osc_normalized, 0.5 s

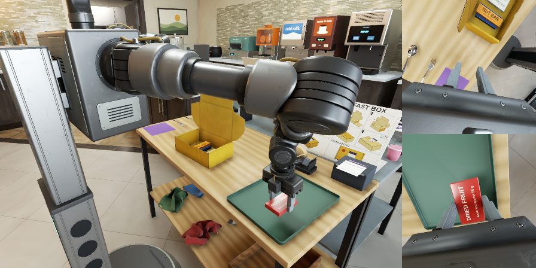R 384 -506 853, 18 -2 -98, -12 -99 0, 55. L 539 263 1044, 1 -24 -97, -97 -25 5, 34. Base. Camera -181 -748 1349, 61 68 -41, 73 -68 -2

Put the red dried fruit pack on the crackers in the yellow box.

[0.241, 0.606, 0.126, 0.001, -0.004, 0.036, 0.06, 0.000, 0.000, 0.000, 0.000, 0.000, 0.000, 0.37, 0.000, 0.000, 0.000]
